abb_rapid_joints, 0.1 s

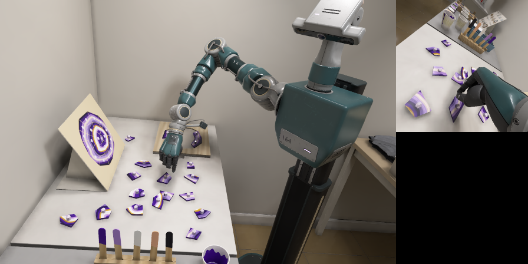R joints 32 106 -73 124 116 -18 -51, 321 -337 877, 0 0 -100, 74 68 0, 0, tips 15 40 124, 17 51 126, 6 43 72, -10 40 65, -21 39 58. Torso joints 719. Base. Camera 805 391 1512, -55 -69 -47, -81 58 10
MoveAbsJ [32.2,105.6,-73.1,123.5,115.7,-17.7,-50.6], vmax, fine, tool0;
g_MoveTo 0.0;
Set_thumb [14.8,40.2,124.4];
Set_index [17.0,51.0,125.5];
Set_middle [6.4,43.3,71.9];
Set_ring [-9.9,40.2,64.8];
Set_little [-21.0,39.2,58.3];
Set_torso [718.6];
Set_base [0.0,0.0,0.0];

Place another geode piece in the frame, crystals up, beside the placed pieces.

MoveAbsJ [27.0,104.9,-67.3,124.5,105.1,-16.8,-38.7], vmax, fine, tool0;
g_MoveTo 0.3;
Set_thumb [14.9,34.1,124.5];
Set_index [15.5,59.5,126.0];
Set_middle [6.4,43.2,73.0];
Set_ring [-10.0,40.2,64.2];
Set_little [-20.6,39.2,58.2];
Set_base [-0.1,-0.1,0.0];
